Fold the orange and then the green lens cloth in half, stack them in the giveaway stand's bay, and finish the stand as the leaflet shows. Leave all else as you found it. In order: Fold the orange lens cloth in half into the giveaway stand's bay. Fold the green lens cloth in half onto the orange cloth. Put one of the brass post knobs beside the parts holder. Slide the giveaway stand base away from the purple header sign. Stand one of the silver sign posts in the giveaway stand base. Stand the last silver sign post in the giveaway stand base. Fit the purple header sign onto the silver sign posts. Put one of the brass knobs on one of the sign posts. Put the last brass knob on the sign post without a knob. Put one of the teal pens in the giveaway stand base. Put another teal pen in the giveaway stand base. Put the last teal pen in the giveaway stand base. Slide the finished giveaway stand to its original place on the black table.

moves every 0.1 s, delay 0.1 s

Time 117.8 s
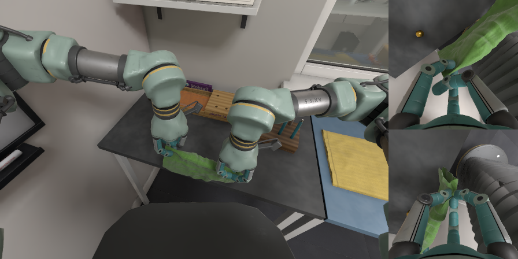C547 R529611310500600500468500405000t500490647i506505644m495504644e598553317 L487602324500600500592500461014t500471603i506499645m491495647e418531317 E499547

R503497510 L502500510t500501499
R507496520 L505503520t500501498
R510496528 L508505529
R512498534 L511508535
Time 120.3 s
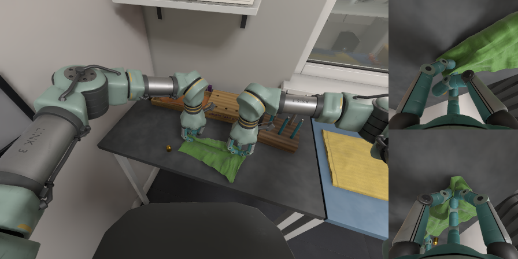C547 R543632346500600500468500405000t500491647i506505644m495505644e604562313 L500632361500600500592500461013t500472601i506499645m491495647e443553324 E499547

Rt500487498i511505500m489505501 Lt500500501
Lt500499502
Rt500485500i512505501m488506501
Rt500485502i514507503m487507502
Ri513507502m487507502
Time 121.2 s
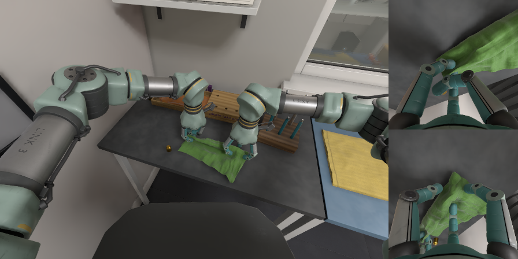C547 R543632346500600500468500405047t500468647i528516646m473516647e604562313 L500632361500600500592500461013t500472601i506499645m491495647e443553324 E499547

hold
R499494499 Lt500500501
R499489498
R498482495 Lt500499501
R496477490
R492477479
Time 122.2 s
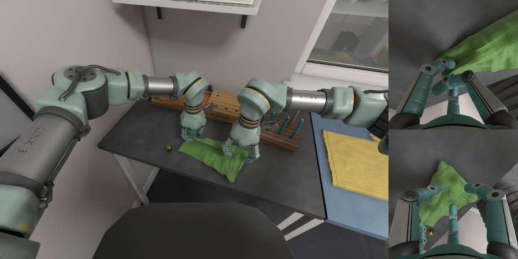C547 R540624337500600500468500405048t500468647i528516646m473516647e606558312 L500632361500600500592500461014t500471601i506499645m491495647e443553324 E499547

R490498467
R494498480 Lt500500501
hold
R498499496 Lt500500501
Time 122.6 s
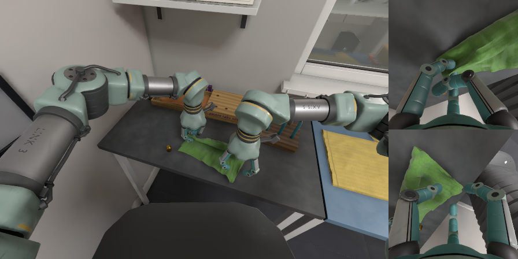C547 R537623325500600500468500405048t500468647i528516646m473516647e605559313 L500632361500600500592500462014t500471601i506499645m491495647e443553325 E499547

hold
hold
Lt500500499
R498501496
R496504491
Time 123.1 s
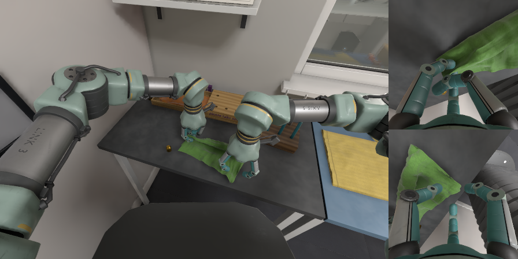C547 R536623324500600500467500405048t500468647i528516646m473516647e605559313 L500632361500600500592500461014t500471602i506499645m491495647e443553324 E499547

R493510484
R490515476
R489520474 Lt500500501
R490523478
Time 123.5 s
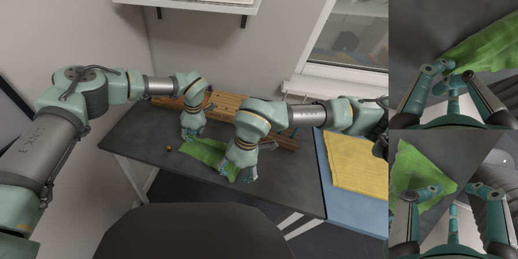C547 R535626320500600500468500405048t500468647i528516646m473516647e604562313 L500632361500600500592500461014t500471601i506499645m491495647e443553324 E499547

R493523485
R496520491
R498516495
R499511497 Lt500500499
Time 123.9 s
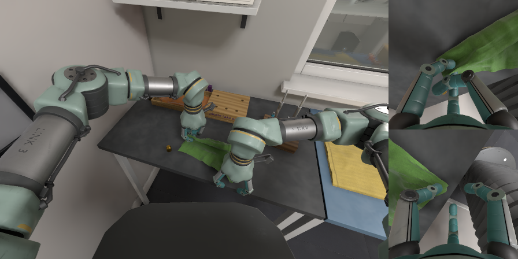C547 R532634314500600500468500405048t500468647i528516646m473516647e602568313 L500632361500600500592500461014t500472602i506499645m491495647e443553324 E499547

R499506499
R499503499
hold
hold
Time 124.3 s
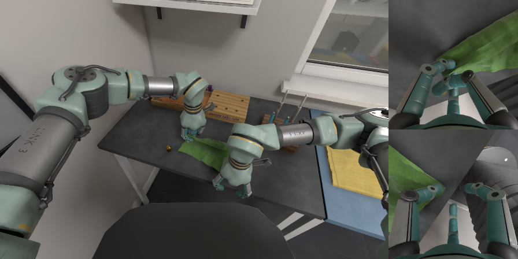C547 R532637314500600500467500405048t500468647i528516646m473516647e601570313 L500632361500600500592500462014t500471601i506499645m491495647e443553324 E499547

R499500497 Lt500500501
R498500495
R497500493
R497500491
R496500490
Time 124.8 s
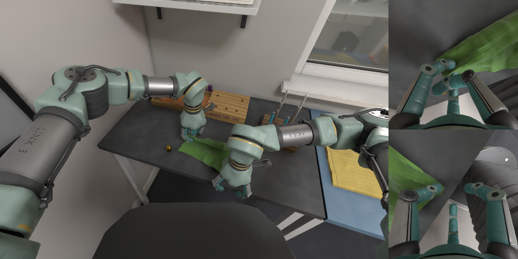C547 R532637313500600501467501405049t500467647i528516646m473516647e601570313 L500632361500600500592500462014t500471602i506499645m491495647e443553324 E499547

R497500491 Lt500500499
R498500493
hold
hold
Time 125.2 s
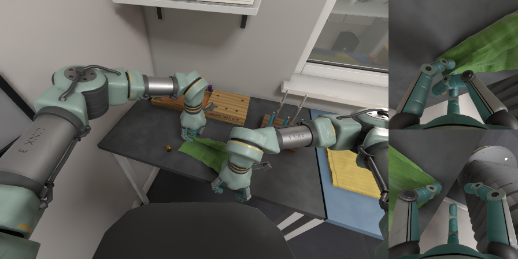C547 R531637311500600501467501405049t500466647i528516646m473516647e600571314 L501632361500600500592500461014t500471601i506499645m491495647e443553324 E499547

Rt500502499
Lt500500501
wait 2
R500501498
R500502497
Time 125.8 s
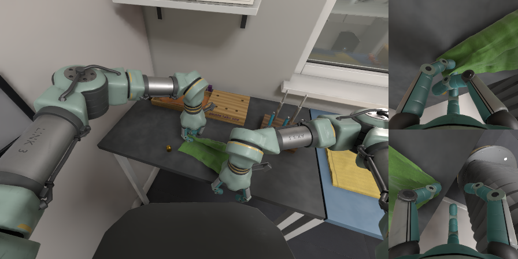C547 R531637311500600501467501405049t500466647i528516646m473516647e600571314 L500632361500600500592500461014t500471602i506499645m491495647e443553324 E499547

R499502495 Lt500500499
R499502492
R498502490
R498502489
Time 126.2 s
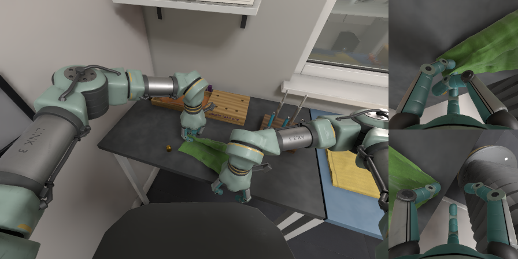C547 R531637310500600501467501405051t500464647i528516646m473516647e600571314 L500632361500600500592500462014t500471601i506499645m491495647e443553324 E499547

R497502490
R498502490 Lt500500501
R498502492
hold
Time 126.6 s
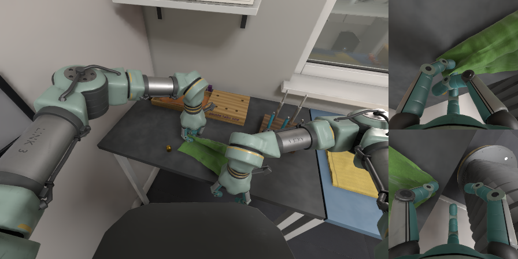C547 R531637308500600502467502406053t500460647i528516646m473516647e599571314 L500632361500600500592500462014t500471602i506499645m491495647e443553324 E499547

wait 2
Lt500500499
hold
R500501496
R500500498
R501497500
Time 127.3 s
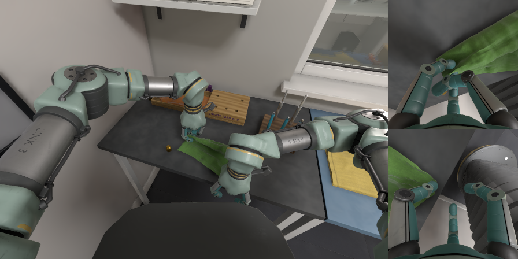C547 R530637308500600502467502406054t500459648i528516646m473516647e599571314 L500632361500600500592500461014t500471601i506499645m491495647e443553324 E499547

R502492503 Lt500500501
R504487510
R506483518
R508483527
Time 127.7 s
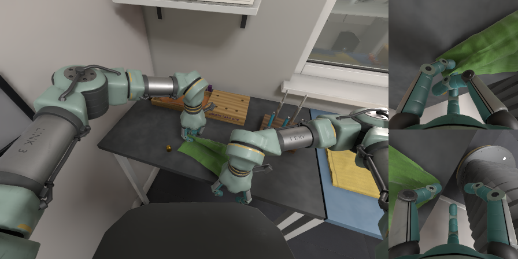C547 R531636309500600500468500405049t500467647i528516646m473516647e600570314 L500632361500600500592500461014t500471602i506499645m491495647e443553324 E499547

R511485534
R511487535 Lt500500499
R510490531e505485499
R507493522
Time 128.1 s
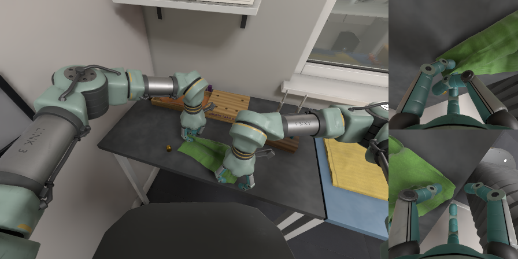C547 R534631319500600500468500405048t500467646i528516646m473516647e604565313 L500632361500600500592500462014t500471602i506499645m491495647e443553324 E499547

hold
R501497504
Lt500500501
hold
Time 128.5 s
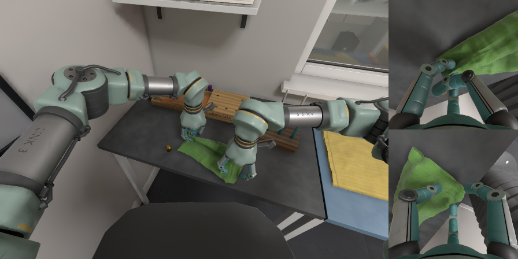C547 R536628325500600500467500406048t500467646i528516646m473516647e604561312 L500631361500600500592500461014t500471601i506499645m491495647e443552325 E499547

hold
Rt500509500i495497500m498501500
Rt500516501
Rt500525492 Lt500500499
Rt500531481 Lt500501498
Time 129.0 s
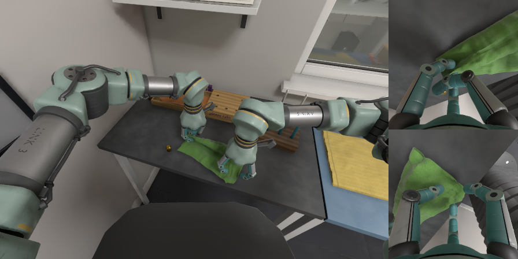C547 R536628325500600500467500406042t500475647i525514646m472516647e604561312 L500631361500600500592500461014t500471602i506499645m491495647e443552325 E499547

Rt500531477
Rt500524480
Rt500518483 Lt500500501
Rt500516484
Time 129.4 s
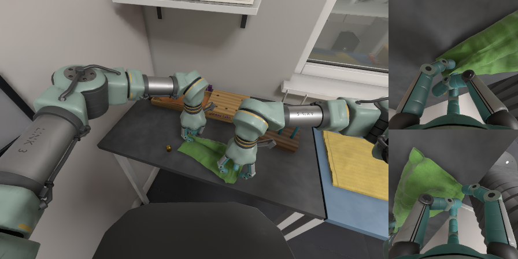C547 R536628325500600500467500406032t500512625i523513646m471517647e604561312 L500631361500600500592500461013t500472600i506499645m491495647e443552325 E499547

Rt500511483 Lt500499502
hold
Rt500502493
Rt500500495
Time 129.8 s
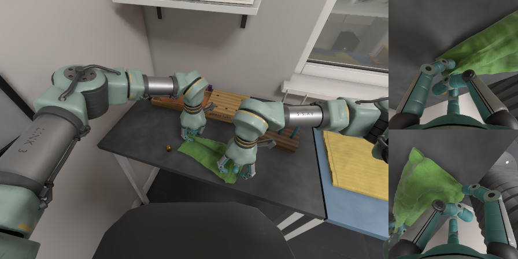C547 R536628325500600500467500406043t500528605i523513646m471517647e604561312 L500631361500600500592500461014t500472602i506499645m491495647e443552325 E499547

Rt500499496 Lt500500499
Lt500501498
R498502499
R496507498
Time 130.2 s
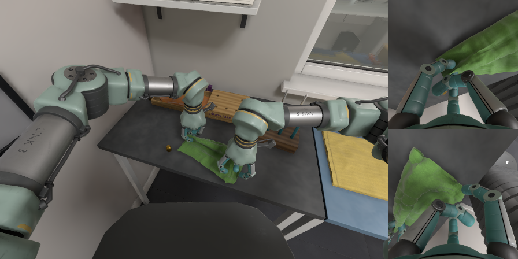C547 R536628325500600500467500406042t500527600i523513646m471517647e604561312 L500631361500600500592500461014t500472601i506499645m491495647e443552325 E499547

R494513497
R494516497 Lt500500501
R495515498t500501501 Lt500499502
R497513499
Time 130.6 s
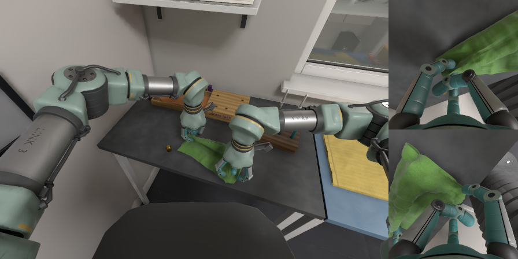C547 R534632324500600500467500406042t500527599i523513646m471517647e602563312 L500631361500600500592500461013t500472601i506499645m491495647e443552325 E499547

R499509499t500501502
Rt500500502
Lt500500499
R499499499t500500501 Lt500501498
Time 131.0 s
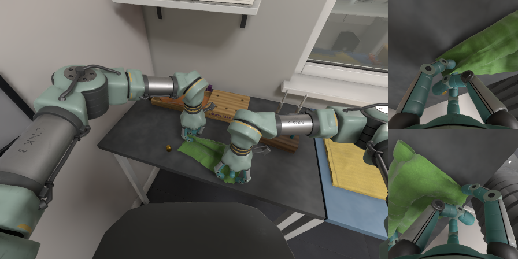C547 R534636324500600500467500406043t500528602i523513646m471517647e602566312 L500631361500600500592500461014t500471603i506499645m491495647e443552325 E499547

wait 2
Ri491495500m509495500
Ri489493499m511494501 Lt500500501
Ri488493498m511494500 Lt500499502
Ri487492496m513493498
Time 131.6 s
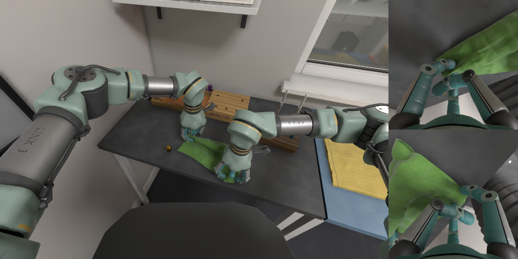C547 R534636324500600500467500406035t500528603i517510647m475514647e602566312 L500631361500600500592500461013t500472601i506499645m491495647e443552325 E499547

Ri487493496m514492497
Rm514492496
Ri494497498m513492495 Lt500500499
Lt500501498
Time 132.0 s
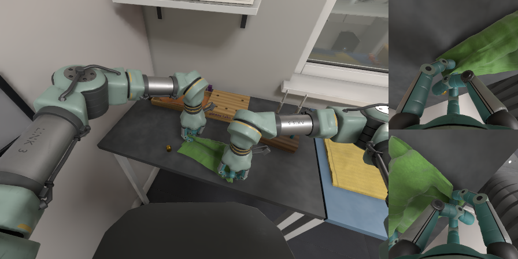C547 R534636324500600500467500406014t500528602i504502643m489506646e602566312 L500631361500600500592500461014t500471603i506499645m491495647e443552325 E499547

hold
Rt500500499
Rt500500498
Lt500500501
Lt500499502
Rt500500501
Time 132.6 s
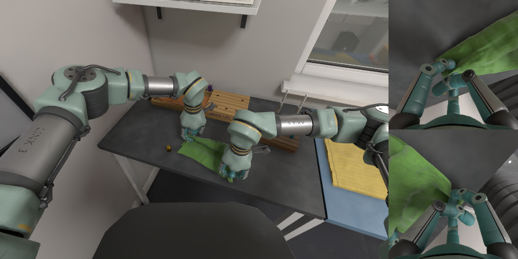C547 R534636324500600500467500406013t500528601i505500643m491504645e602566312 L500631361500600500592500461014t500472602i506499645m491495647e443552325 E499547

R499499498499500500500 L499499498
R499498497497500501500t500500502 L499499496
R498498495494500502500t500500501 L499499493t500500499
R498498493492500503500 L499498491t500501498
R498499491490499503500 L499498490
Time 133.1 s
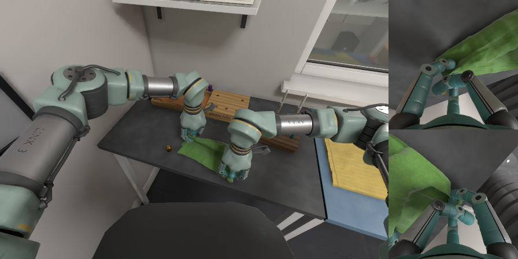C547 R534636323499600497467497406013t500528602i505500643m491503645e602566312 L500631360500600500592500461014t500471602i506499645m491495647e442552325 E499547

R498499491490499503500t500500499 L499498489
R498498491490499503500t500500498 L499499490
R498498493492500503500 L499499491t500500501
R498498494494500503500 L499499493t500499502
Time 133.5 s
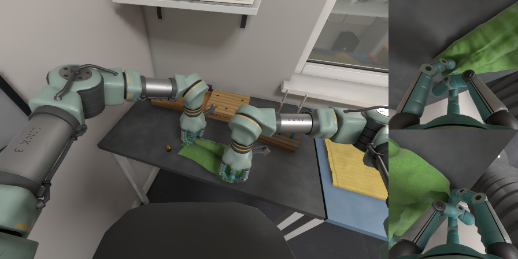C547 R533636321496599486468485406013t500528602i505500643m491503645e603568311 L500631357500600500592500461013t500472601i506499645m491495647e441551325 E499547

Rt500500501
hold
Rt500500502
Rt500500501 Lt500500499
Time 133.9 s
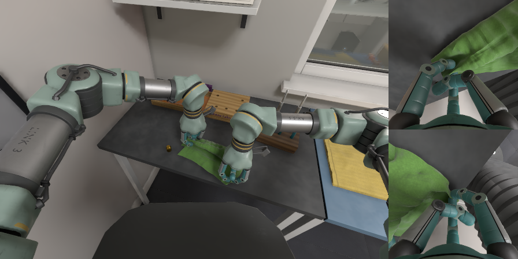C547 R533636319493598481468480407013t500529601i505500643m491503645e603568311 L500631356500600500592500461014t500471603i506499645m491495647e440551325 E499547

Lt500501498
R499499499499500500500
R499498498498500500500t500500499 L499498497
R499498496496500501500t500500498 L499498496
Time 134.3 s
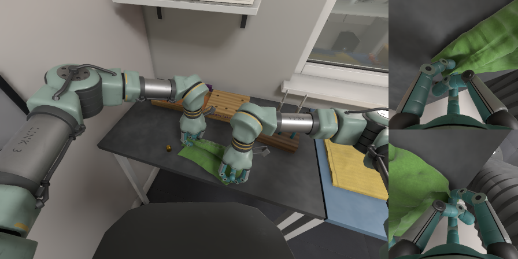C547 R533636319493598480468479407013t500528602i505500643m491503645e603568311 L500631356500600500592500461013t500472601i506499645m491495647e440551325 E499547

R498498494494500502500 L499498494t500500501
R498498492493500503500 L499499492t500499502
R498497491492500503500t500500501 L498499491
R498497491492500503500 L498499491
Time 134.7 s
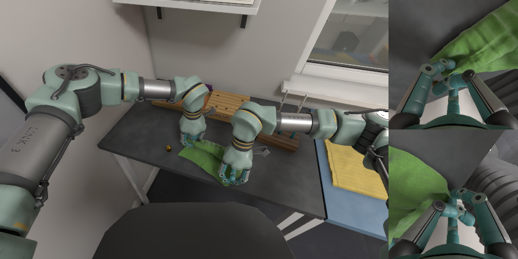C547 R532635317491596474469472409013t500529601i505499643m491503645e603569311 L500631354500600500592500461014t500472602i506499645m491495647e439551324 E499547

R497497491491500503500t500500502 L499498492
R497497491491500503500 L499498492t500500499
R498498492492500502500 L499498492t500501498
R498498493493500502500 L499499493
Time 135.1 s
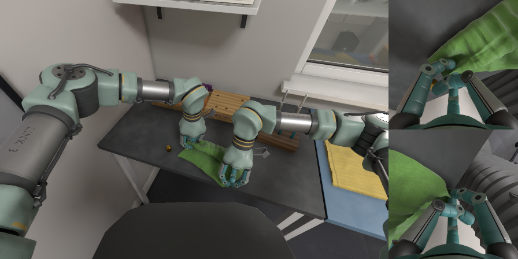C547 R532635315488593465470462412013t500529603i506499643m491502645e604571310 L500631352500600500592500461014t500471602i506499645m491495647e438551324 E499547

R498498495t500500499
Rt500499498
Lt500500501
Lt500499502
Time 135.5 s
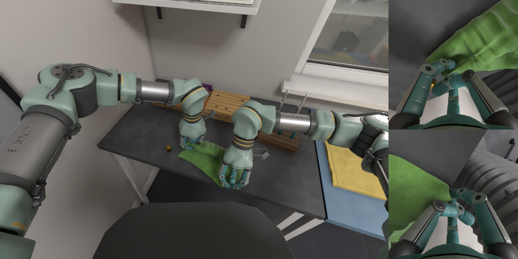C547 R531635313486591460471458414012t500528601i506499643m491502645e603571310 L500631351500600500592500461013t500472601i506499645m491495647e437551324 E499547

hold
Rt500501501
R499498498t500501502
R499498497 Lt500501499
R499497496 Lt500501498
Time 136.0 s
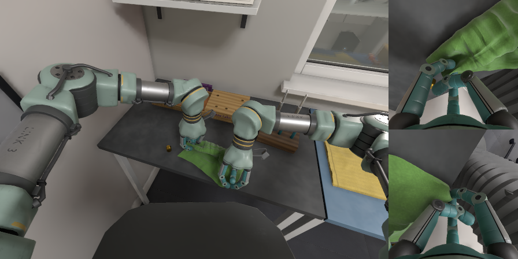C547 R531635313486591460471458414013t500528602i506499643m491502645e603572310 L500631351500600500592500461014t500471603i506499645m491495647e437551324 E499547

R499497495
R498497495t500500499
R498497495t500499498
Lt500500501
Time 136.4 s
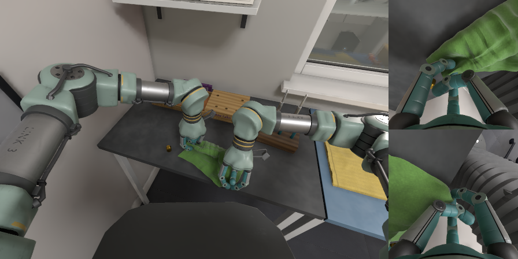C547 R531634312486591460471458414013t500529602i506499643m492501645e604571310 L500631351500600500592500461013t500472601i506499645m491495647e437551324 E499547

Lt500499502
hold
R499498498t500501501
Rt500501502
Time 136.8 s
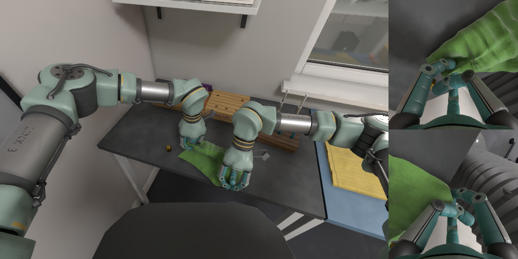C547 R531634312486591460471458414012t500528601i506499643m492501645e604572310 L500631351500600500592500461014t500471603i506499645m491495647e437551324 E499547

Lt500501499
Lt500501498
hold
Rt500500499
Rt500499498 L498498498
Lt500500501
Lt500499502
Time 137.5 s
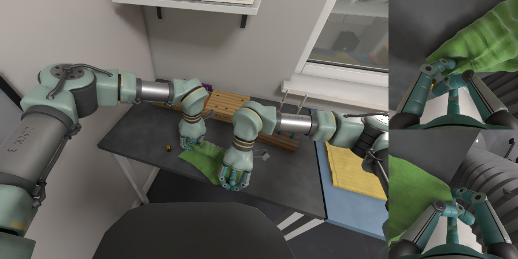C547 R531634312486591460471458414013t500528602i506499643m492501644e604572310 L499631351500600500592500461013t500472601i506499645m491495647e437551324 E499547

hold
Rt500501501
Rt500501502
R499498499 Lt500501499
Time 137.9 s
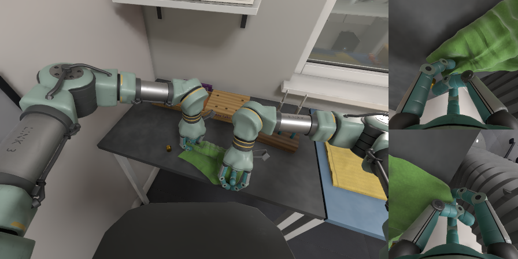C547 R531634312486591460471458414013t500528602i506499643m492501644e604572310 L499631350500600500592500461014t500471603i506499645m491495647e437551324 E499547

R500497501 L500499501t500501498
R501495504 L500499503
R502493508t500500499 L501499506
R503491511t500499498 L501499509
R504492514 L500498511t500500501
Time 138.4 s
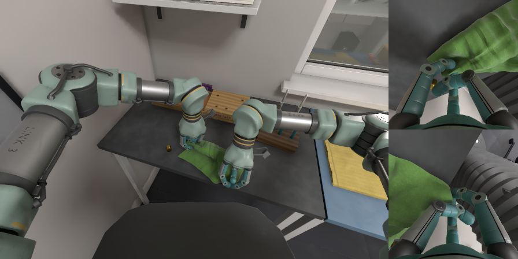C547 R531633313486591460471458414013t500529602i506499644m492501645e604571310 L500631352500600500592500461013t500472601i506499645m491495647e438551324 E499547

R505494515 L500498512t500499502
R505497516 L499498513
R505499516t500501501 L499499513
R504500514t500501502 L499499511
